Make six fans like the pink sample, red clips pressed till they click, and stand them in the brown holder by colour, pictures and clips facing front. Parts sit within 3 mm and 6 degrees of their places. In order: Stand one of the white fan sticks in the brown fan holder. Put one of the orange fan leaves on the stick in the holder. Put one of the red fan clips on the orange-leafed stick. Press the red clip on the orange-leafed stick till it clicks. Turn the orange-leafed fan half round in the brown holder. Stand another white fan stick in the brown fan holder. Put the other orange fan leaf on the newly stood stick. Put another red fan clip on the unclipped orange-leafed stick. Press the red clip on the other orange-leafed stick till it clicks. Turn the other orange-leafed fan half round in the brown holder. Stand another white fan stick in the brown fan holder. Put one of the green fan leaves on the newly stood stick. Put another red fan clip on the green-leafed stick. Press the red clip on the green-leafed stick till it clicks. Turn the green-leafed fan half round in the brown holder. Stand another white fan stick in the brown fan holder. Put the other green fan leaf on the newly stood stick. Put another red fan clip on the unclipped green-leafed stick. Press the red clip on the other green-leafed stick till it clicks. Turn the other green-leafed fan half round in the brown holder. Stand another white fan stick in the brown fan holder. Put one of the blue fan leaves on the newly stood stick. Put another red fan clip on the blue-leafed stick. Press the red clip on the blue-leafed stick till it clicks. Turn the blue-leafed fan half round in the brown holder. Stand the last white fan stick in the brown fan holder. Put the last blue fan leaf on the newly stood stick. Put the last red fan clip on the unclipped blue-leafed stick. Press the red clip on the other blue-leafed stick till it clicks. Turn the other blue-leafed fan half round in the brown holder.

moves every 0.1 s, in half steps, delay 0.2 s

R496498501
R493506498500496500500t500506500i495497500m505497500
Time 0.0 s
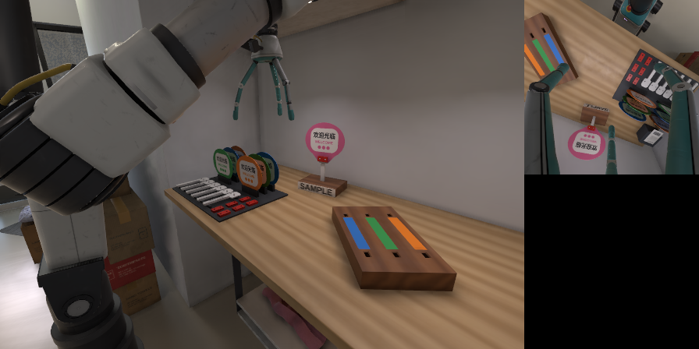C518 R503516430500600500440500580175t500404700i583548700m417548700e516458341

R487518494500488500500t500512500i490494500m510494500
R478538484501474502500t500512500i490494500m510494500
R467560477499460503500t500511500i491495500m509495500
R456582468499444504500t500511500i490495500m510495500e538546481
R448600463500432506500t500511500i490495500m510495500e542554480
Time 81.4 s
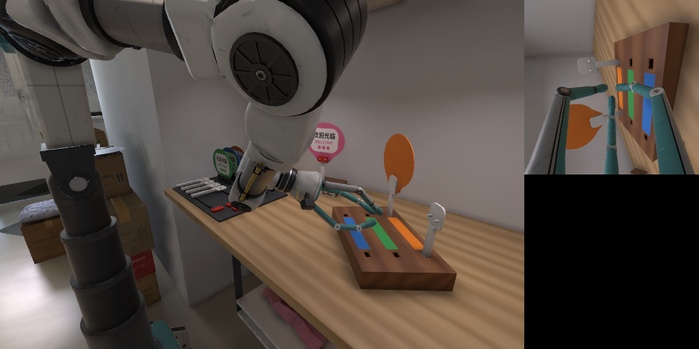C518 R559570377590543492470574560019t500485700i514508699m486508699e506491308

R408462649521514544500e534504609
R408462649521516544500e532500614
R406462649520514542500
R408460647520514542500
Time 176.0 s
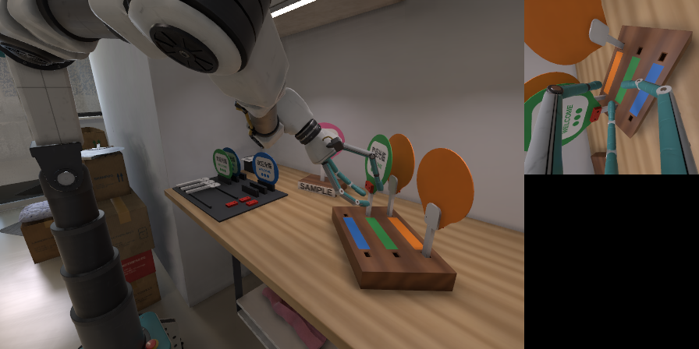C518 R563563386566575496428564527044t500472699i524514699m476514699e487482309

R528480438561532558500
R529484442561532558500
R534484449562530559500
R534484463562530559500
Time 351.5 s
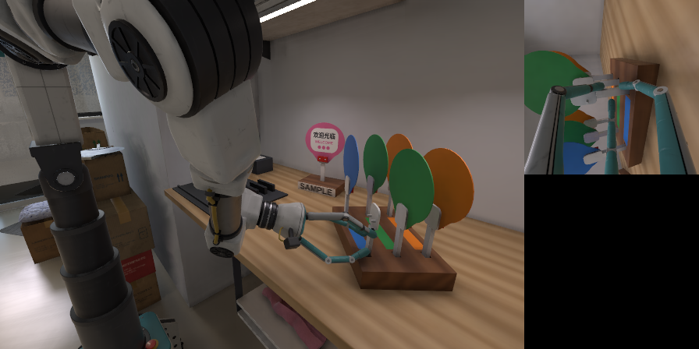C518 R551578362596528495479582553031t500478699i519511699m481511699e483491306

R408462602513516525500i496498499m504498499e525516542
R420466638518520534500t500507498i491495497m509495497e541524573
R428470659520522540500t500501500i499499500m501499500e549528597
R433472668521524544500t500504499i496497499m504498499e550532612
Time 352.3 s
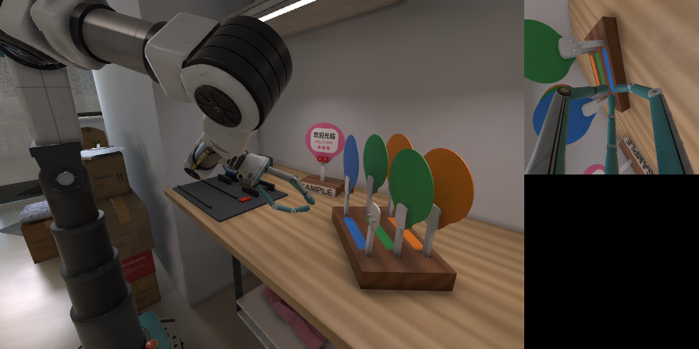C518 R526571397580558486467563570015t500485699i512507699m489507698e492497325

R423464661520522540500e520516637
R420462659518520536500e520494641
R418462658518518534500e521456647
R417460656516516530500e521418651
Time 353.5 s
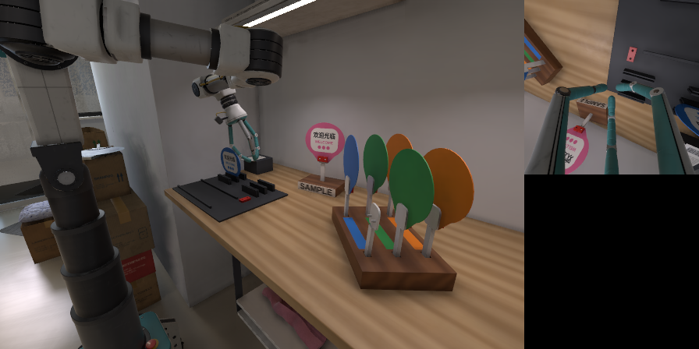C518 R486557472534593489469522592020t500484699i514508699m486508699e497483393

R413460651516516528500
R415462649515514527500
R417466644515514525500
R423474629514512523500
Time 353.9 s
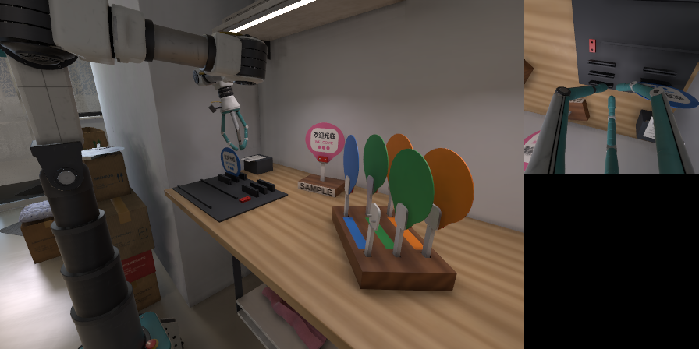C518 R472552496518598494474511596020t500484699i514508699m486508699e489482411

R434484611511512520500
R451500580509508514500e452498552
R469510552508506510500e468506532
R484512527e485506513
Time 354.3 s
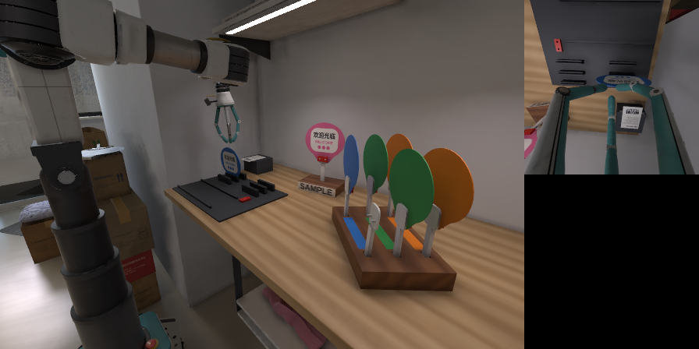C518 R460548517505600499480502598020t500484699i514508699m486508699e477482426

hold
hold
hold
hold
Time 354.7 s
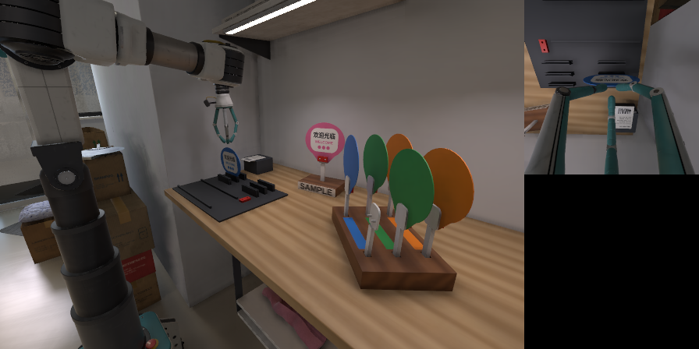C518 R457550522502600501482499598020t500484699i514508699m486508699e473482430

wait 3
R495510497501498497500
R494522494
R494532494503498497500
R494534496
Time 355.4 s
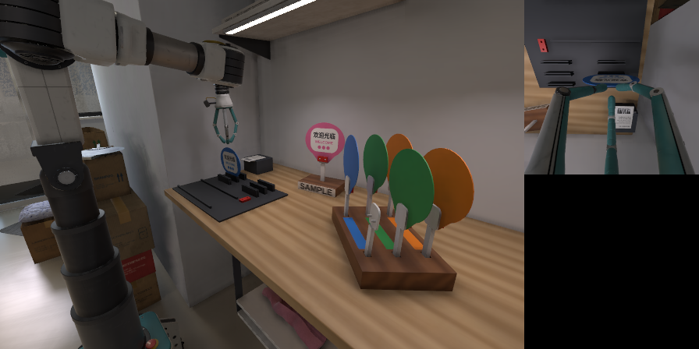C518 R457551522502600502482499598020t500484699i514508699m486508699e473482430

R495534497
R497534499
R498532501
R498528501
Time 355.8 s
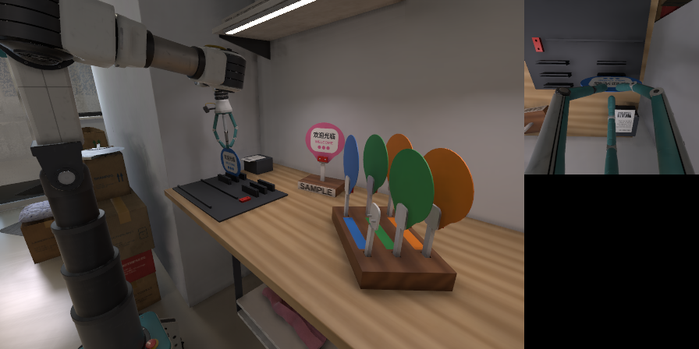C518 R457556521503600503481498598020t500484699i514508699m486508699e474486429

R498518501
hold
hold
hold
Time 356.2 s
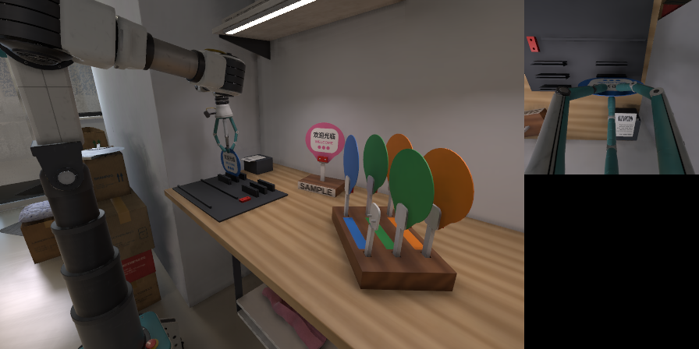C518 R457561521503600503481498598020t500484699i514508699m486508699e473488429

Rt500505500i496498500m504498500
hold
Rt500505500i496497500m504498500
Rt500505500i496497500m504498500
Rt500505500i496497500m504498500
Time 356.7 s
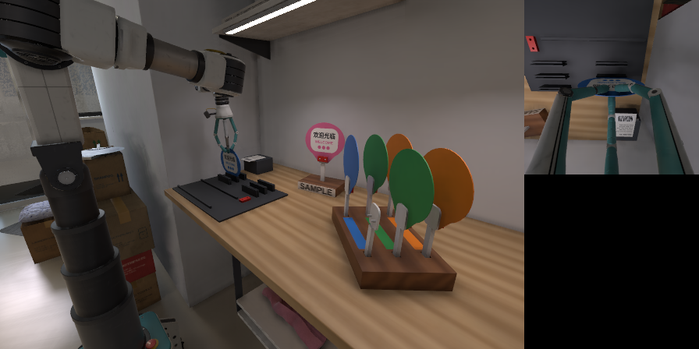C518 R457561521503600503481498598012t500488699i511507699m490506699e473489429

Rt500505500i496498500m504498500
Rt500505500i496498500m504497500
Rt500505500i496498500m500499500
Rt500503499i497499499m503497499
R497500499t500507497i491495496m510494496
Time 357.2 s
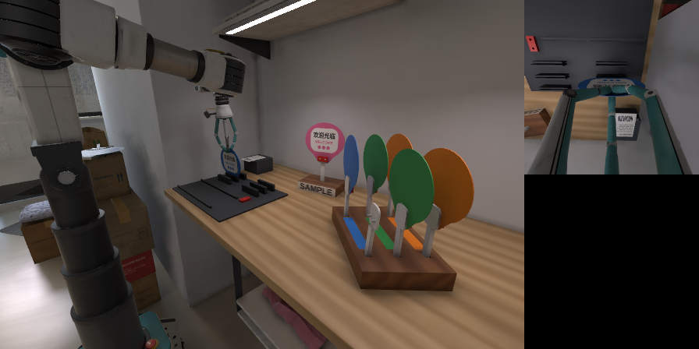C518 R457561521503600503481497598002t500494700i506503700m493505700e473488429

Rt500512494i485491492m517490492
Rt500514494i483490492m518489491
R496486499
R496464499
R496446499
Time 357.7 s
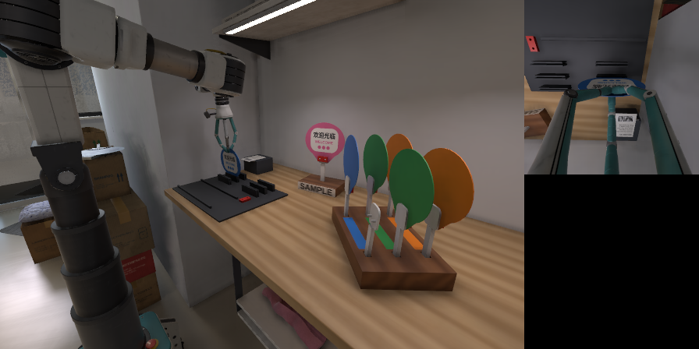C518 R457561521503600503481497598000t500496699i504503699m494504699e474489428

R495442497
R495454497
hold
R496484499
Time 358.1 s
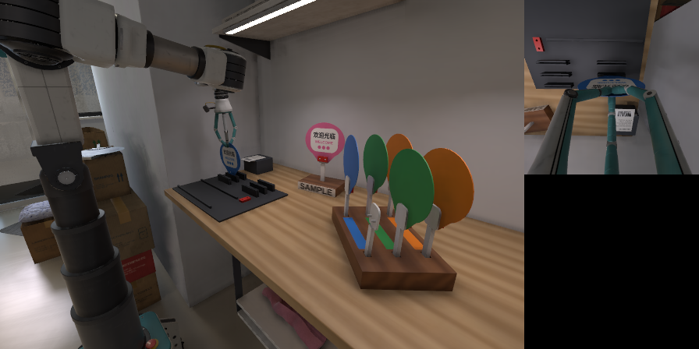C518 R457554521504600503481497598000t500496699i504503699m494504699e474486429

hold
hold
hold
R509496482499502498500e515494487
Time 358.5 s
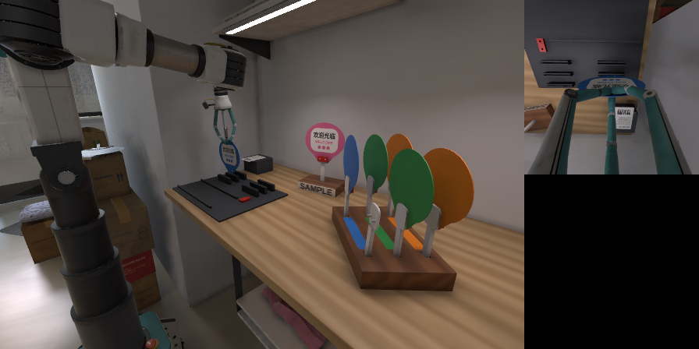C518 R457551521503600503481497598000t500496699i504503699m494504699e475484429

R520492460499506498500e533496466
R540488423500512500500e560498434
R555484393500516500500e576502405
R570482369500518500500e586504379
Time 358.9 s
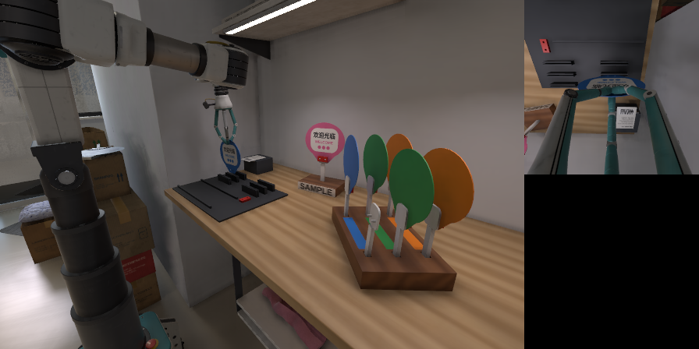C518 R459551518504600503483498598000t500496699i504503699m494504699e476484427

R578480354500520500500e585502364
R580480347500522500500
R581480344498522501500
R581480344498522501500
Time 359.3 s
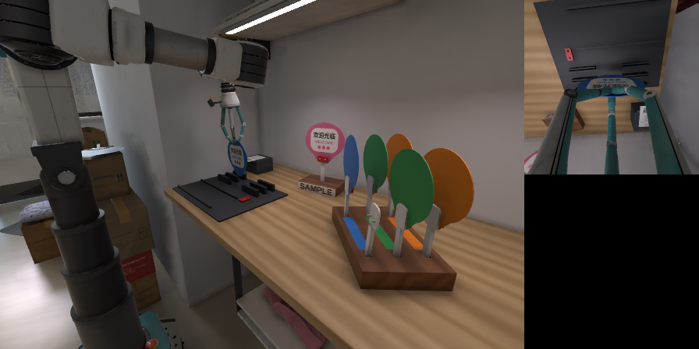C518 R470548498505600504493497600000t500496699i504503699m494504699e489484410

R581478344498522501500
R581480344497524499500
R581480344499524498500e526484337
R581480344497524499500e516480332
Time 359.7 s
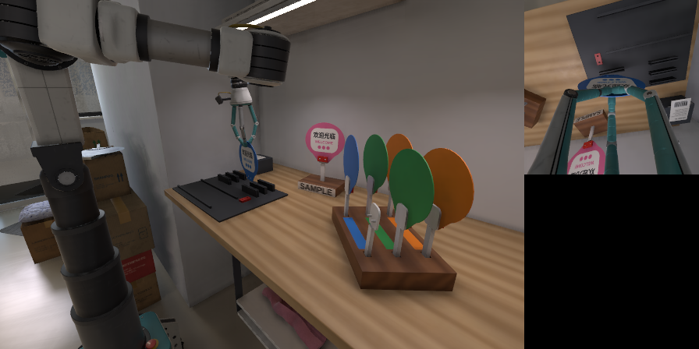C518 R483545473505600503505496600000t500496699i504503699m494504699e499484385

R581478344500522500500e505476336
R581478344498522501500
R581480344498522501500
R583480344497522499500
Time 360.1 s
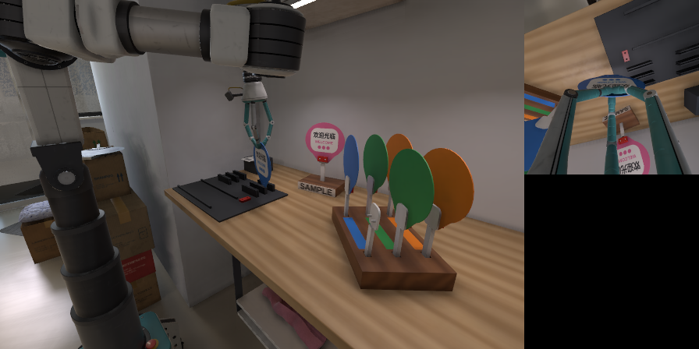C518 R497543449506600503517496598000t500496699i504503699m494504699e503482359

R583480344499522498500
R583480344499522498500
R583478344500522500500
R584478346500524500500
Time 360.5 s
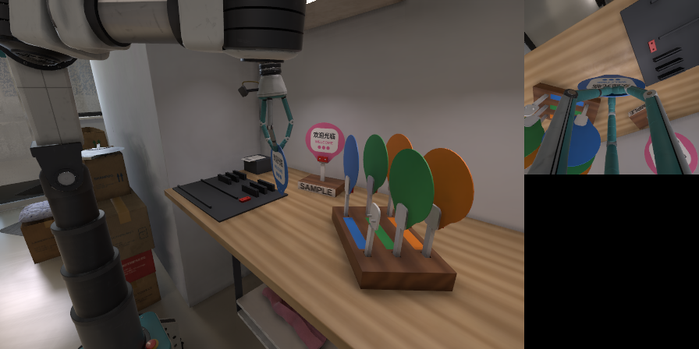C518 R510540424506600502529496596000t500496699i504503699m494504699e499479335

R584478346500524500500
R584478346499524498500
R581478344497522499500
R582480346497522499500
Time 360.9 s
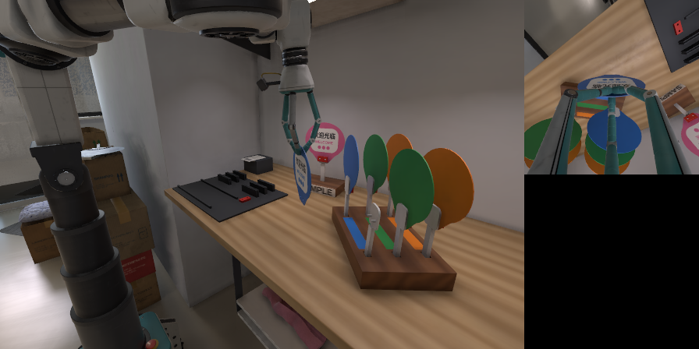C518 R524537400506600502541496591000t500496699i504503699m494504699e491475314

R579480351499522498500
R579482370499518498500
R574484393499516498500
R563490429
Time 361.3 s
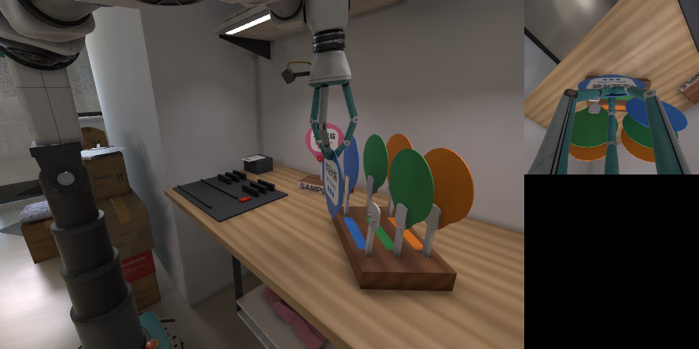C518 R537534375507600501551496586000t500496699i504503699m494504699e482471300

R549494456
R529496480
hold
hold
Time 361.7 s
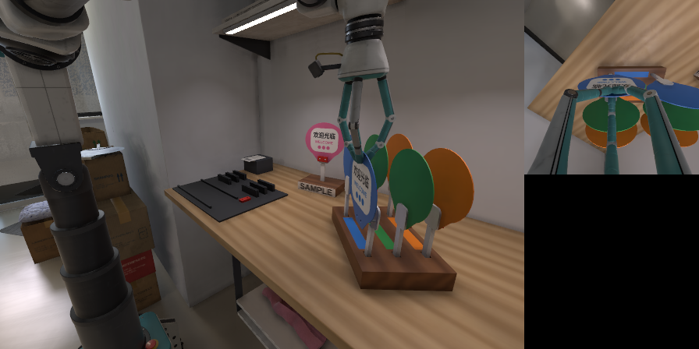C518 R547533364507600501556496583000t500496699i504503699m494504699e479470297

hold
R498496501
hold
hold
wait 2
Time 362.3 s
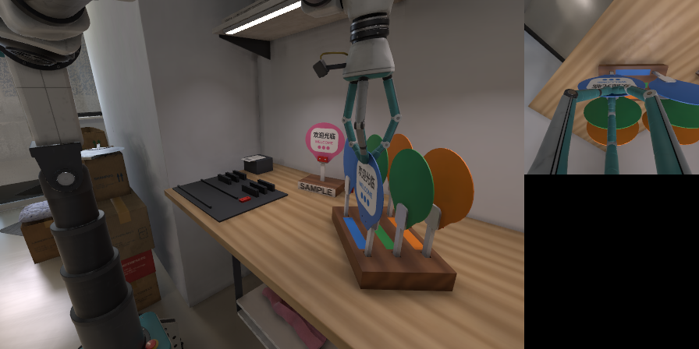C518 R549533363507600500556496583000t500496699i504503699m494504699e479470297

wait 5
R499496503
R503496503
R508496504
R511496503
R513496500
R515498499
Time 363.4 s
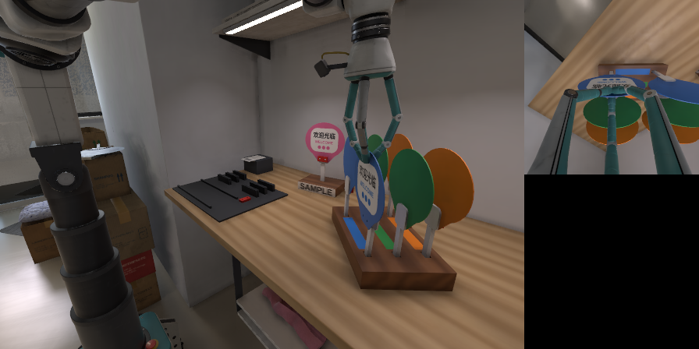C518 R550533363507600500556496583000t500496699i504503699m494504699e480470298

R513498502
R509498503
R507500502
R506500498
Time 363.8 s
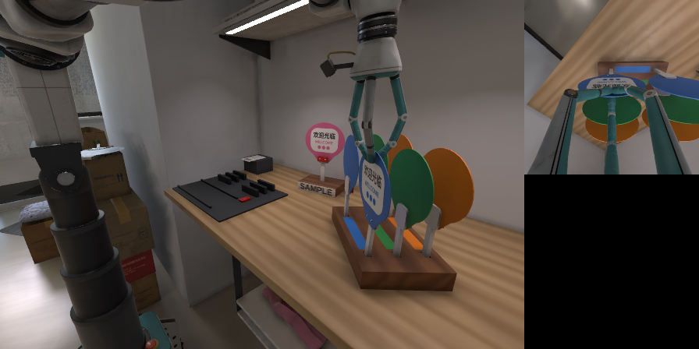C518 R552533363507600500556496583000t500496699i504503699m494504699e481471299

R505498496
R505498496t500512495
R506496498
R505494503
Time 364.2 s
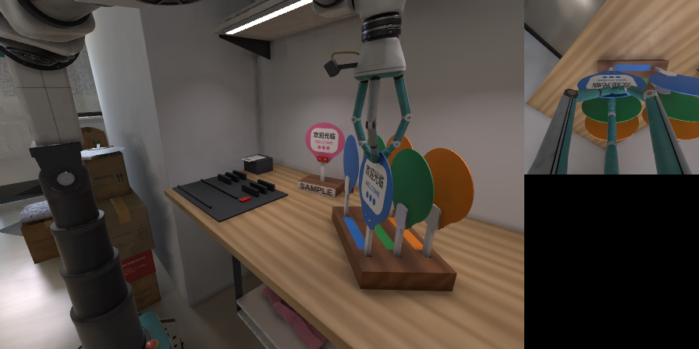C518 R554533363507600500556496583000t500496699i504503699m494504699e482471300

R505496503
R504496501
hold
hold
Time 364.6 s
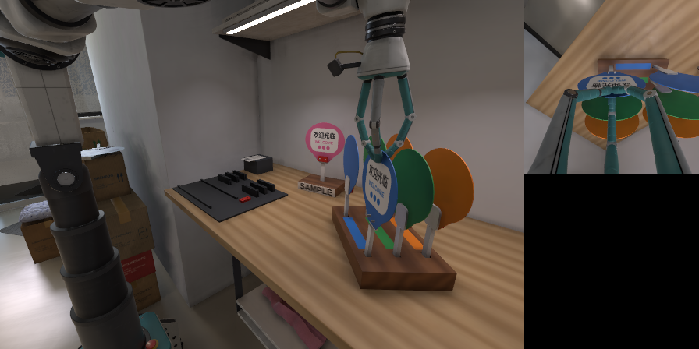C518 R555533363507600500556496583000t500496699i504503699m494504699e482471301

hold
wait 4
Rt500506497i492495496m509495496
Rt500501500i500500501m500500501
Rt500499500i501501500m499500500
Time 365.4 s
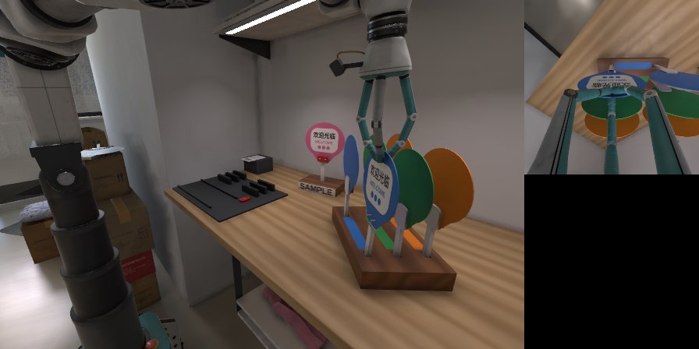C518 R556533363507600500556496583000t500496699i504503699m494504699e483471301

Rt500499500i501501500m499501500
Rt500498500i502501499m499501499
Rt500497500m498501500
Rt500491500i507504500m493504499
Rm494503499
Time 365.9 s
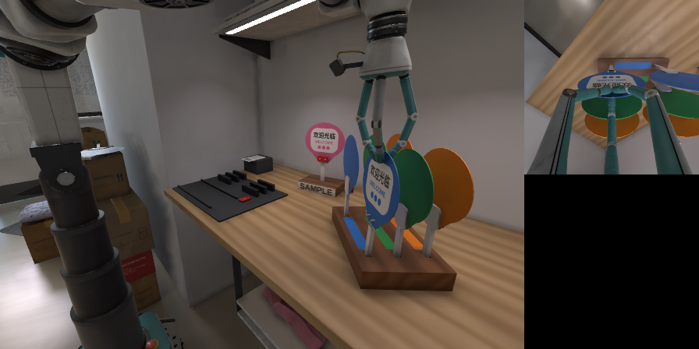C518 R556533363507600500556496583004t500494699i506504699m491506700e483471301

Rm496502500
Rt500498500i502501500
hold
hold
